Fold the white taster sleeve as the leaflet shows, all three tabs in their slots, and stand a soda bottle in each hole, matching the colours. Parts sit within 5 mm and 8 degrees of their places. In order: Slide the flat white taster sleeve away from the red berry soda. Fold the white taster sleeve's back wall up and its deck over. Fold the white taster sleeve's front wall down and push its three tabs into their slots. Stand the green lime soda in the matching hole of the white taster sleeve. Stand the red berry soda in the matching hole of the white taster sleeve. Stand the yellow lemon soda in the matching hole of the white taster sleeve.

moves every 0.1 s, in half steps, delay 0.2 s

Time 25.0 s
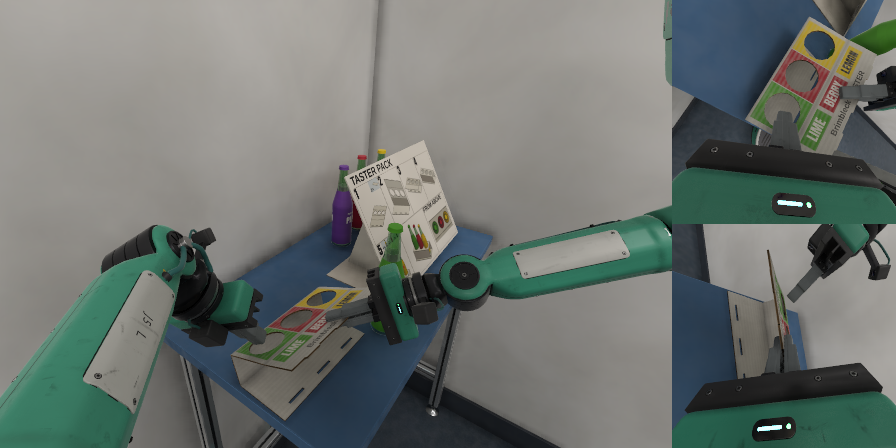C527 R498599357408539503463411526003e633540346 L472602350543584533590462479000e470545242

hold
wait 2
L501500498
L501502498
hold
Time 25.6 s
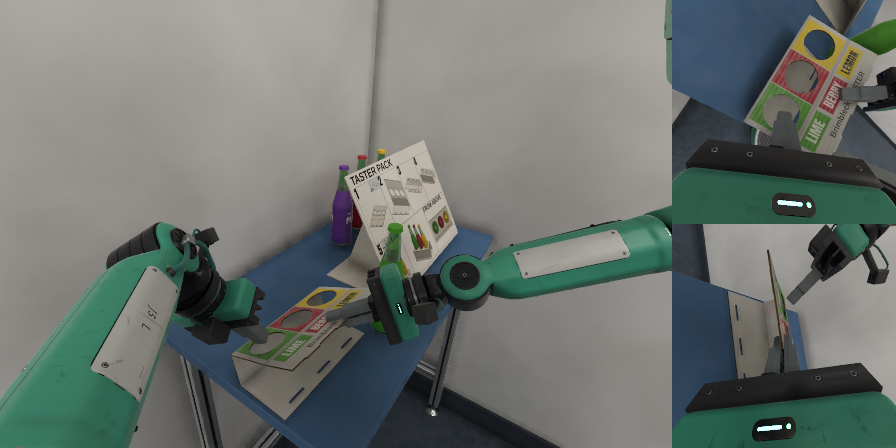C527 R498599357408539503463411526003e633540346 L472602350543584533590462479000e470545242

hold
hold
L504508501498502499500
L507516505
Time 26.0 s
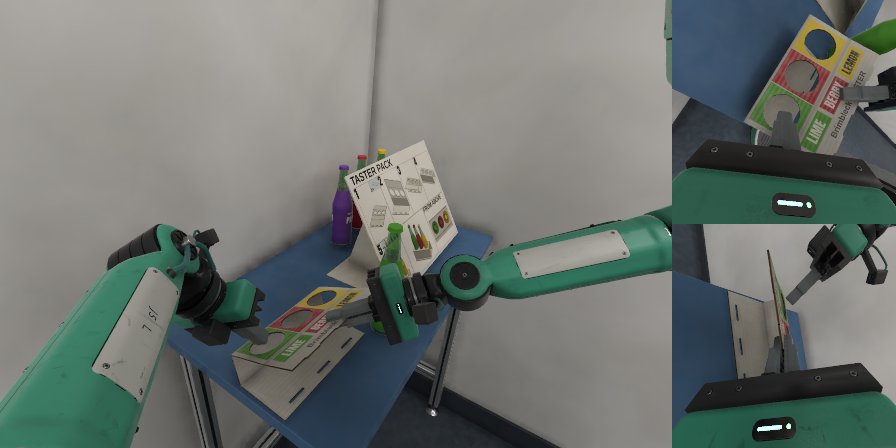C527 R498599357408539503463411526003e633540346 L472602350543584533590462479000e470545242

L508520506
L511520505
L512520504
L509516504500500500540
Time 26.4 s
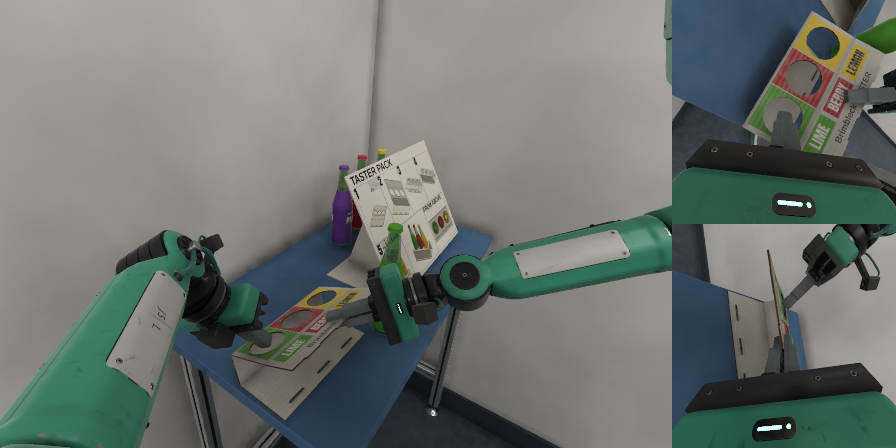C527 R498599357408539503463411526003e633540346 L473606351544584532589461478000e471545244

L508510503500500500540
L506506502500500500540
L503502500500500500533
hold
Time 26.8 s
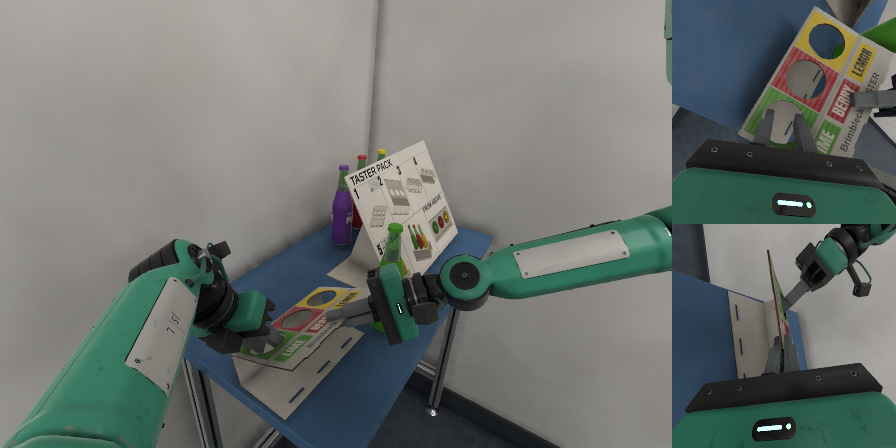C527 R498599357408539503463411526003e633540346 L475609353544584532590461478036e472545246

hold
hold
hold
hold
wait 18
